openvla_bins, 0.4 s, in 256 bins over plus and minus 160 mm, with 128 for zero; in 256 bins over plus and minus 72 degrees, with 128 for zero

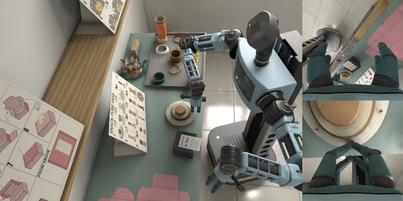R 267 50 1534, 12 57 81, 20 -82 54, 0, tips 19 -6 131, 19 6 131, -19 6 131, -19 -6 131. L 294 316 1040, 14 56 81, -88 45 -16, 112, tips 19 66 131, 19 -66 131, -19 -66 131, -19 66 131. Base. Camera 1362, -14 -56 -81

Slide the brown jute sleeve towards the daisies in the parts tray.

99 69 134 132 142 149 177 128 88 130 128 171 132 128 169 131 128 87 131 128 127 128 128 128 128 255 128 128 128 128 128 128 128 128 128 128 128 128 128 128 128
